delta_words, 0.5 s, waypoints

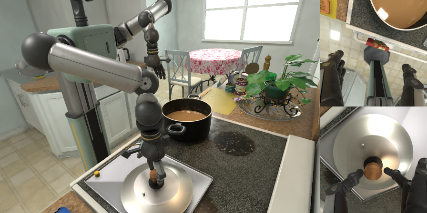R -46 472 441, 1 100 0, -43 0 90, 46, tips 0 -33 145, 23 97 134, 0 31 147, -23 102 129. L -49 331 966, 0 100 0, -42 0 -91, 126, tips 0 76 145, 23 -74 147, 0 -74 147, -23 -74 147. Base. Camera 550, -3 45 89, 100 6 0

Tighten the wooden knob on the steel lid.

R left 1 near 1 ccw 63 open 1t500500500i500505495m500500500r500500500 L right 0 tipaway 0 B500500500
